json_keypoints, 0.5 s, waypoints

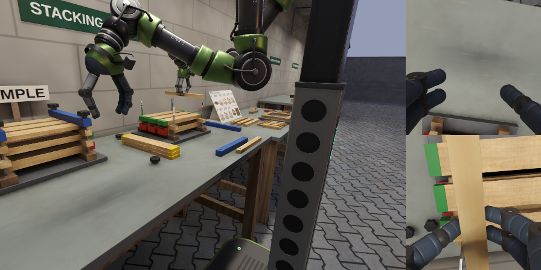R 625 -211 237, -1 4 -100, 2 100 4, 19, tips 0 -19 144, 12 17 147, -12 18 146. L 296 477 257, 0 0 -100, -8 100 0, 57, tips 0 37 145, 12 -37 147, -12 -36 147. Base. Camera -194 780 354, 54 -80 -28, -82 -57 4
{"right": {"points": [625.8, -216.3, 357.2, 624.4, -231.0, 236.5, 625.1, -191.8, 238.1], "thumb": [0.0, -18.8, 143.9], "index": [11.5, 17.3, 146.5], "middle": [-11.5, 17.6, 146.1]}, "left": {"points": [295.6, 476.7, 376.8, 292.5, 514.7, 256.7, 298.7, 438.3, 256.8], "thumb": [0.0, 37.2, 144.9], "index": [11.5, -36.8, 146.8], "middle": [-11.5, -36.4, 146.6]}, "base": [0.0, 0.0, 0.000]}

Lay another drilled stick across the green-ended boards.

{"right": {"points": [628.0, -217.3, 342.8, 627.4, -224.0, 222.4, 628.2, -199.6, 223.5], "thumb": [0.0, -1.0, 136.4], "index": [11.5, 0.9, 139.9], "middle": [-11.5, 2.6, 140.2]}, "left": {"points": [295.3, 476.5, 376.9, 292.3, 514.6, 256.9, 298.4, 438.3, 256.9], "thumb": [0.0, 37.4, 144.9], "index": [11.5, -36.0, 146.7], "middle": [-11.5, -35.8, 146.4]}, "base": [-0.1, -0.1, 0.000]}
